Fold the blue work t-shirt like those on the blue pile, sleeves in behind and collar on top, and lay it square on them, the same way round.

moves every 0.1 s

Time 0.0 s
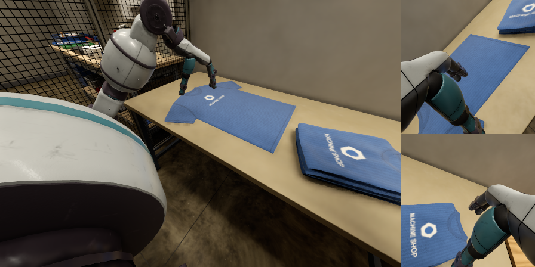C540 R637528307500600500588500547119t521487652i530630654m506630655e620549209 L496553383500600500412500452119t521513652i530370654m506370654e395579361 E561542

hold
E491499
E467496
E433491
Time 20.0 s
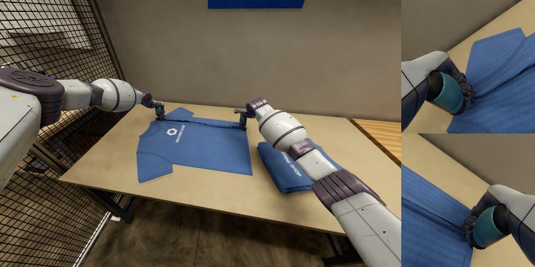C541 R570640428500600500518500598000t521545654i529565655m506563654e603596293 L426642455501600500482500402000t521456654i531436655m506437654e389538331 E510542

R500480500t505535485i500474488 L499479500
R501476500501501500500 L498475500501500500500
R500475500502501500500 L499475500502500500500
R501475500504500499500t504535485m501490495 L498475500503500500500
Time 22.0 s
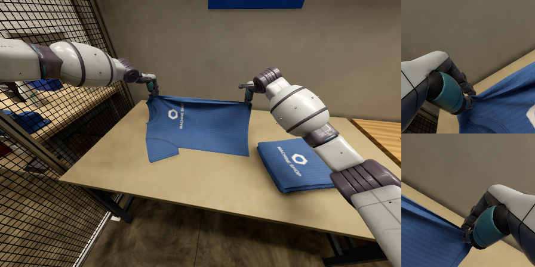C541 R570595431504597523518476595000t521545654i529565655m507563654e611585294 L424596457504597523482524405000t521454654i532435656m505437654e374513320 E510542

R500500501
hold
hold
hold
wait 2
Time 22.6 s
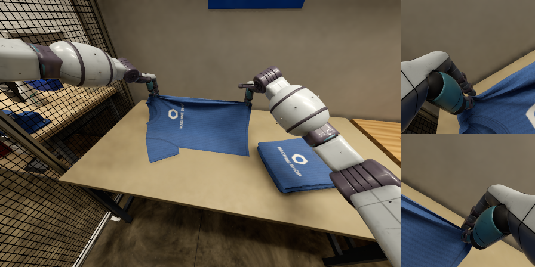C541 R570595431504597523518476595000t521545654i529565655m507563654e611585294 L424595457505597523482524405000t521454654i532435656m505437654e374513320 E510542

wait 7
R500498500 L500499500
R500496500501500500500 L500497501
R500493501 L500493502501500500500
R500490502502500499500 L499489502502500500500
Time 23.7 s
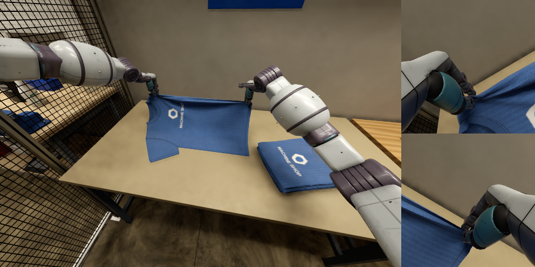C541 R570594431504597524518476595000t521545654i529565655m507563654e611585295 L424594457505597524482524405000t521454654i532435656m505437654e374512320 E510542

R500485503 L499485503502500499500
R500482503503500499500 L499482503502500499500
R500478504503500500500 L499479504503500500500e497497497
R500476505504500500500 L500476505504500500500
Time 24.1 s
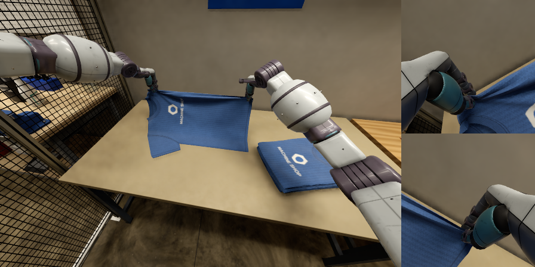C541 R570586432505596527518472594000t522545654i529565655m507563654e611582296 L424587459505596527482528406000t521454654i532435656m505437654e373510318 E510542

R500472506504500499500 L500473506504500499500
R500470506504500499500 L500470506504500499500
R500469506504500499500e500485505 L499470505504500499500
R499471506504500499500 L499470506505500499500
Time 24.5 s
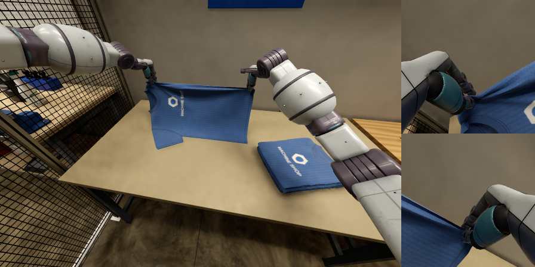C541 R570574435506594533518467593000t522545654i529565655m507563655e610577299 L424575462507594533483533407000t521454654i532435656m505437654e373507317 E510542

R500470506505500499500 L499470507505500499500
R500472506505499499500 L499472506504500500500
R500471506504499499500 L499471506504500500500
R499470506504500499500 L500470506504500499500
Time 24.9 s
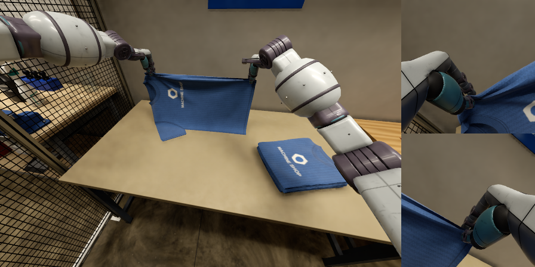C541 R570562438507592539516461591000t522545654i529565655m507563655e609573301 L424562465507592538483539410000t520454654i532436656m505437654e373504316 E510542

R499470505505500499500 L499470506504500499500
R500471506505500499500e500486505 L499470506505500499500
R500470506505500500500 L499470506505500500500
R500470506504500500500 L499470506504500500500
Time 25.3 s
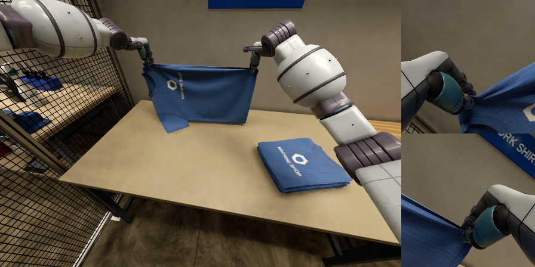C541 R569549441508589545516455588000t522545654i529565656m507563655e608567304 L424550468508589544483545412000t520454654i532436655m505437654e373501315 E510542

R500471506504500499500 L500470506504500499500
R500470506504500499500 L500471507505499499500e501497499
R499471506505500499500 L499471506505499499500
R500470506505500499500 L499471506504500499500
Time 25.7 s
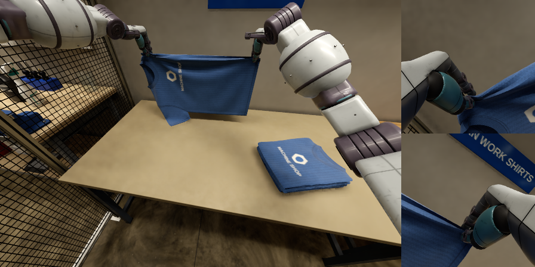C541 R569536444509586550515450585000t522545653i529565656m507563655e606561306 L424538471509586550484550415000t520454654i532436655m505437654e374499315 E510542

R500472505504500499500 L499471506504500499500
R500473505504500499500 L500474505504500500500
R500478505504500499500e498488503 L500477505504500500500
R500481504e499489502 L500480504503500500500
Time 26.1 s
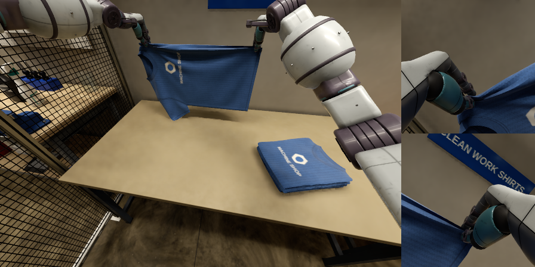C541 R569526446510583554515445582000t522545653i529565656m507563655e605556308 L424526473510584554485555418000t520454654i532436655m505437654e375496315 E510542

R500484503503500500500e499491502 L500484504502500500500
R500489502 L499488503502500500500
R500491502502500500500 L499491502
R500495501 L499496501
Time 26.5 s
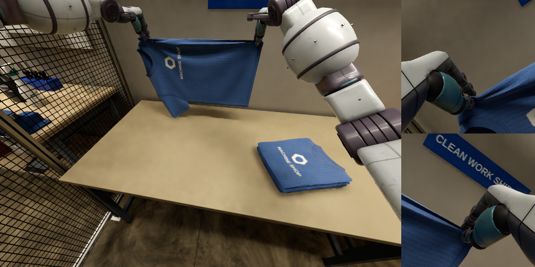C541 R569521448510582556515443581000t522545653i529565656m507563655e604553309 L424521475510582556485557419000t520454654i532436655m505437654e377496315 E510542

R500497500 L500498500
hold
hold
hold
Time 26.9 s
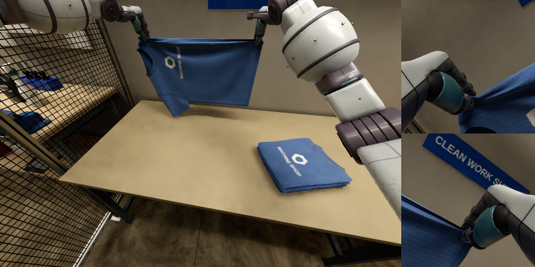C541 R569520448510582557515442580000t522545653i529565656m507563655e604553309 L424521475510582556485557419000t520454654i532436655m505437654e377495315 E510542

hold
hold
hold
hold
